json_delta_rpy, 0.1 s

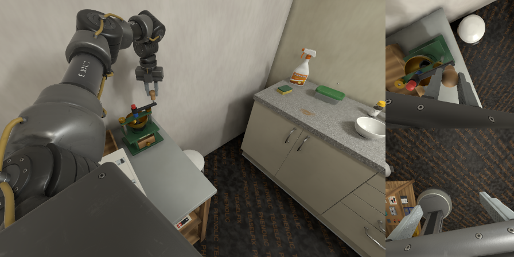R 516 -367 1165, 0 0 -100, 0 -100 0, 110. L 508 665 1077, -4 1 -100, 66 -75 -4, 28. Base. Head 42 44. Camera 112 55 1527, 53 48 -70, 67 -74 0

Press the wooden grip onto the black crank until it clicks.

{"left": {"position": {"x": -0.2, "y": 0.2, "z": -1.9}, "grip": 0.00}}
